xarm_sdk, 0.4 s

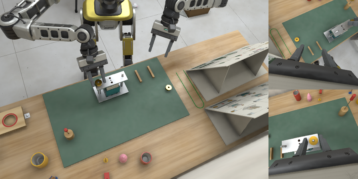R 493 -81 129, 57 18 -81, 31 -95 0, 40. L 395 187 189, 46 -23 -86, -43 -90 1, 62. Base. Camera 949 -64 959, -44 14 -89, 12 99 10
right.set_servo_cartesian([493.2, -80.5, 128.7, 179.9, -36.4, 17.9])
right.set_gripper_position(311)
left.set_servo_cartesian([394.6, 187.0, 189.4, 179.2, -30.9, -25.3])
left.set_gripper_position(478)
base.move(0.0, 0.0, 0.0)

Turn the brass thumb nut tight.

right.set_servo_cartesian([493.4, -80.4, 127.0, 180.1, -34.3, 17.8])
right.set_gripper_position(312)
left.set_servo_cartesian([394.6, 186.9, 189.4, 179.2, -30.9, -25.4])
